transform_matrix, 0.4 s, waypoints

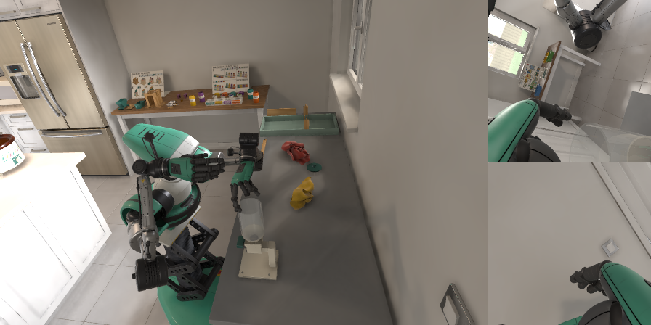R 404 -116 536, 54 82 -20, 84 -50 21, 96, tips 15 -12 123, 21 106 124, 4 106 125, -13 107 122, -28 104 102. L 496 -84 354, 38 -20 -90, 23 97 -12, 96, tips 15 10 124, 24 -104 125, 6 -105 126, -10 -42 57, -22 -41 53. Base. Camera 864 -739 992, -41 74 -54, 90 41 -12
right matrix: -0.074 0.841 0.537 0.404 0.284 -0.498 0.819 -0.116 0.956 0.213 -0.202 0.536; gripper: 0.096; thumb: 0.015 -0.012 0.123; index: 0.021 0.106 0.124; middle: 0.004 0.106 0.125; ring: -0.013 0.107 0.122; little: -0.028 0.104 0.102
left matrix: -0.897 0.234 0.375 0.496 0.168 0.965 -0.201 -0.084 -0.409 -0.118 -0.905 0.354; gripper: 0.096; thumb: 0.015 0.010 0.124; index: 0.024 -0.104 0.125; middle: 0.006 -0.105 0.126; ring: -0.010 -0.042 0.057; little: -0.022 -0.041 0.053
base: 0.000 0.000 0.000

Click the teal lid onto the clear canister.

right matrix: -0.072 0.839 0.539 0.405 0.283 -0.501 0.818 -0.115 0.956 0.212 -0.202 0.536
left matrix: -0.895 0.234 0.379 0.496 0.168 0.965 -0.200 -0.084 -0.413 -0.116 -0.904 0.374; thumb: 0.015 0.012 0.123; index: 0.024 -0.105 0.125; middle: 0.006 -0.106 0.125; ring: -0.010 -0.041 0.066; little: -0.021 -0.039 0.059
